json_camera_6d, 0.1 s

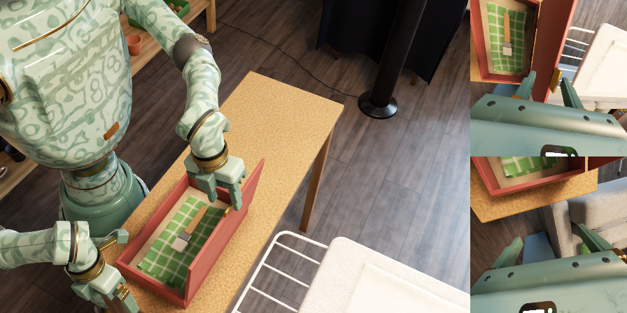R -263 304 968, 18 71 69, 85 24 -46, 110. L -22 90 946, 18 70 69, 86 23 -46, 50. Base. Camera 1067, 1 -63 -77
{"right": {"position": [-0.263, 0.304, 0.968], "rotation": [0.489, -0.669, 0.560, 0.854, 0.236, -0.464], "gripper": 0.110}, "left": {"position": [-0.022, 0.090, 0.946], "rotation": [0.480, -0.679, 0.555, 0.858, 0.233, -0.457], "gripper": 0.050}, "base": [0.000, 0.000, 0.000]}

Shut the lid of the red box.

{"right": {"position": [-0.263, 0.303, 0.968], "rotation": [0.489, -0.669, 0.560, 0.854, 0.236, -0.464], "gripper": 0.110}, "left": {"position": [-0.030, 0.100, 0.966], "rotation": [0.481, -0.678, 0.556, 0.857, 0.232, -0.459], "gripper": 0.050}, "base": [0.000, 0.000, 0.000]}
